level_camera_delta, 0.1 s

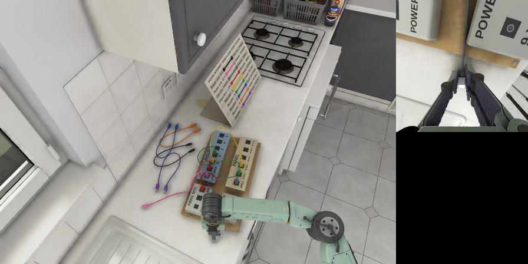R -6 1169 407, 1 100 -1, 100 -1 -7, 13. Base. Camera 1197, -5 79 61, 100 6 0

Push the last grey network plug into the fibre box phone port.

R498488502503500500487
